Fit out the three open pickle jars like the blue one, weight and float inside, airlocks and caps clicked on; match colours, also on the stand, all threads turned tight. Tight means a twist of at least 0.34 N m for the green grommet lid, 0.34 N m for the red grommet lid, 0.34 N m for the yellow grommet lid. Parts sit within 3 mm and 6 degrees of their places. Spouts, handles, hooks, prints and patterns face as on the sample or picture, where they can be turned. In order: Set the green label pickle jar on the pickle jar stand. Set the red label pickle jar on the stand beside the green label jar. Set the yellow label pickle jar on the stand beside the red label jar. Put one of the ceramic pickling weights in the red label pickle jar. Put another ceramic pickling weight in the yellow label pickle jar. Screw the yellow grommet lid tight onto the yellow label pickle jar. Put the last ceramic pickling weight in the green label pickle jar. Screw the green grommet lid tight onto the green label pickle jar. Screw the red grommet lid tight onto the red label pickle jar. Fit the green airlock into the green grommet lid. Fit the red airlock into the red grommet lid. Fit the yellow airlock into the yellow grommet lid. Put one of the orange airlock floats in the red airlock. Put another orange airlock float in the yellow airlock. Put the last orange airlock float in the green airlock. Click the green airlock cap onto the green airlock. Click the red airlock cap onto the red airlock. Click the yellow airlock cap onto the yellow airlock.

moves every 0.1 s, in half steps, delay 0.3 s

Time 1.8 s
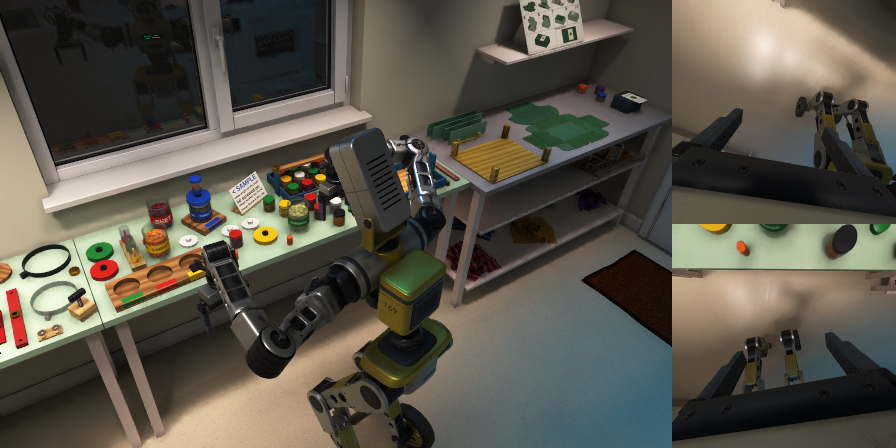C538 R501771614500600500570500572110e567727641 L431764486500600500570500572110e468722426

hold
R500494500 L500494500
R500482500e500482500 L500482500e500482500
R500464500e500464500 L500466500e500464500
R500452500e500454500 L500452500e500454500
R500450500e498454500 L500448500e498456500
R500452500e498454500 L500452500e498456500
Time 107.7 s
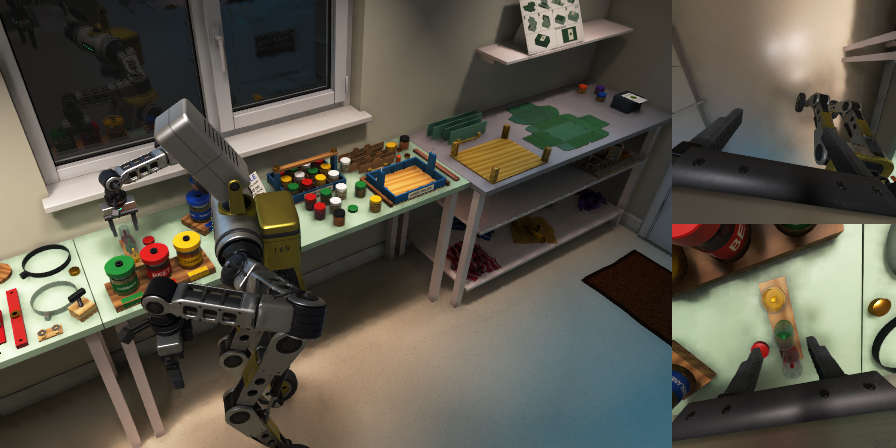C538 R315798615500600500414500449062e372736658 L415745434500600500475500597110e485703434

hold
R500508498
R502518498
R502534500
R500548500
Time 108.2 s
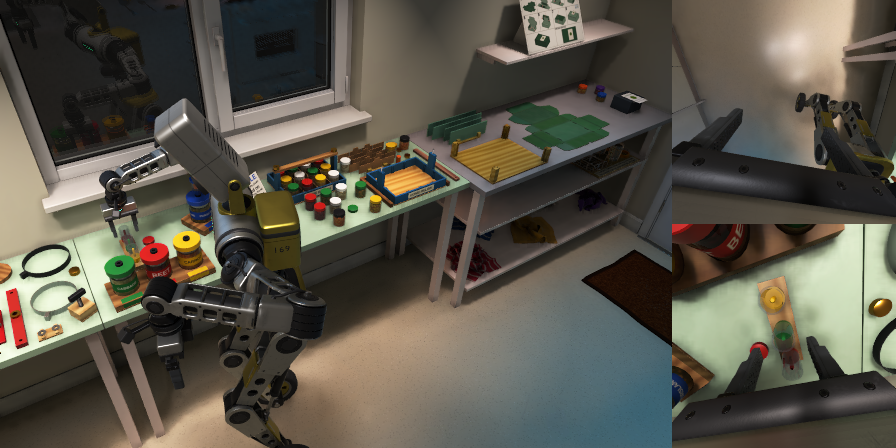C538 R315799615499600500414500449062e372736658 L415745434500600500475500597110e485703434

R500552500
R500546500
R500534500
R500522498
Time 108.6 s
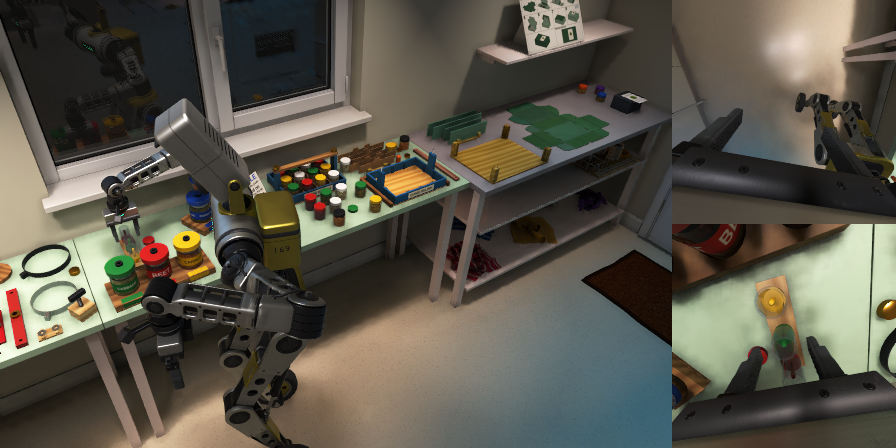C538 R315806615499600500414500449062e372738658 L415745434500600500475500597110e485703434

R500510500
hold
hold
R500500500500500500460
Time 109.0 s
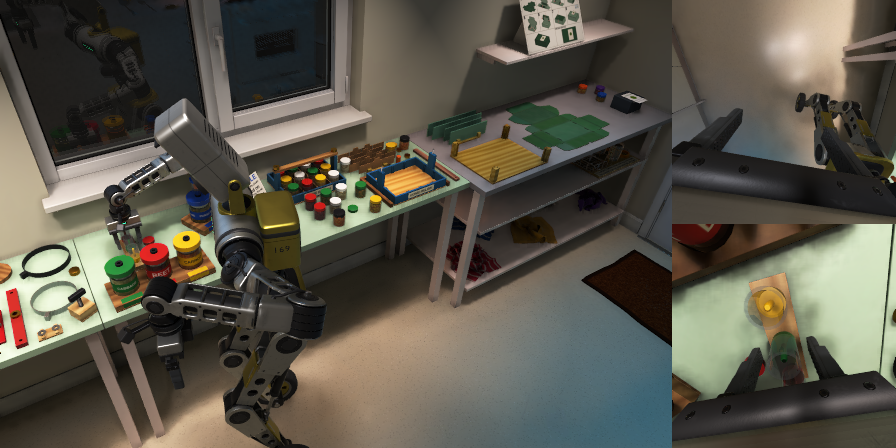C538 R315813615500600500414500449062e371740657 L415745434500600500475500597110e485703434

R500500500500500500460
R500500500500500500460
R500500500500500500465
R500498500
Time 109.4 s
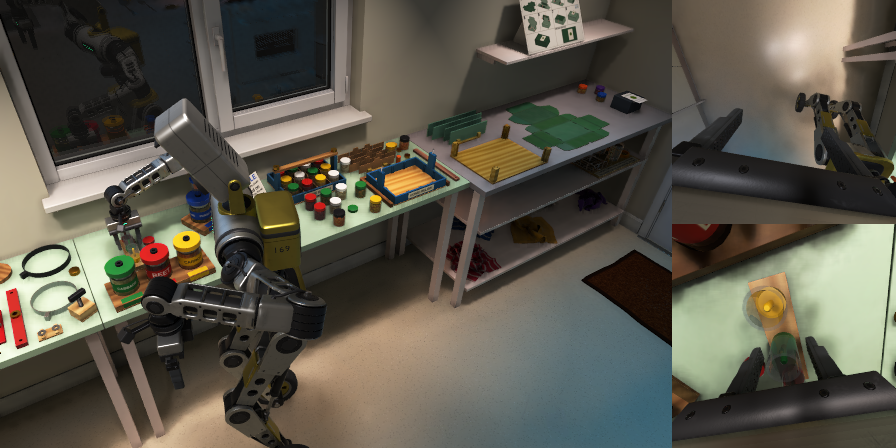C538 R315814615499600500414500449044e371740657 L415745434500600500475500597110e485703434

R500488500
R500472500
R500454496
R503436490
R505420474
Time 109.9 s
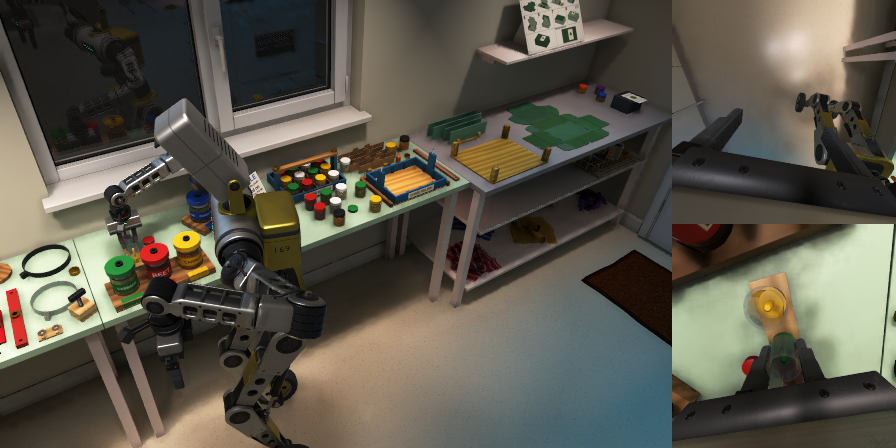C538 R315813615499600500414500449034e371740657 L415745434500600500475500597110e485703434

R509414455
R515420435e476480483
R519430422
R520442410
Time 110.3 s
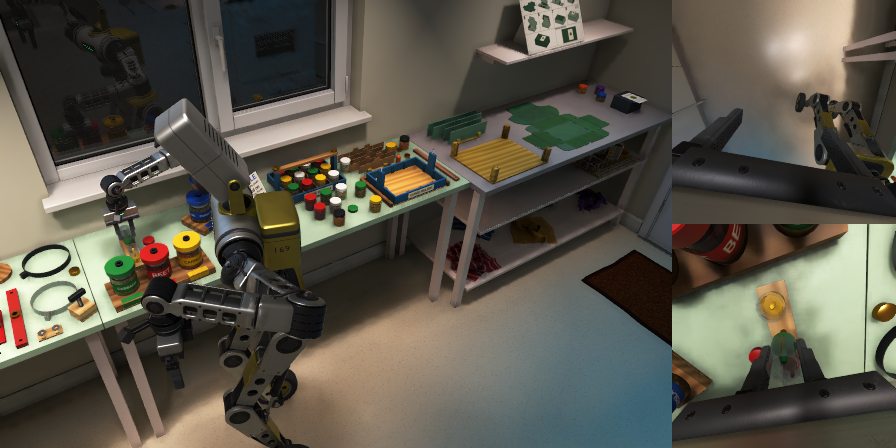C538 R316800612499600500414499449034e372737658 L415745434500600500475500597110e485703434

R521450404
R523458402
R523462402
R522470406
